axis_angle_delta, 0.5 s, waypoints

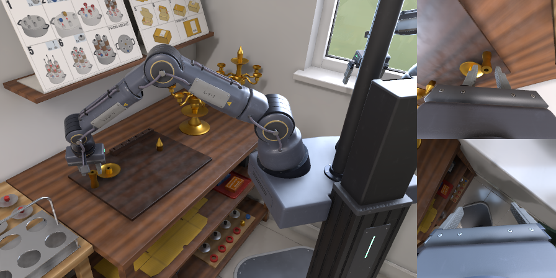R 306 -270 304, 26 -5 -97, -17 -99 0, 110. L 254 738 84, 34 -2 -94, 4 100 0, 40. Base. Camera -704 604 799, 81 -23 -54, -25 -97 3

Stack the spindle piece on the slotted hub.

right position: 0.0 0.0 0.0; rotation: 0.93 0.37 -0.05 0.1
left position: 0.8 0.0 -2.1
base: 0.0 0.0 0.0
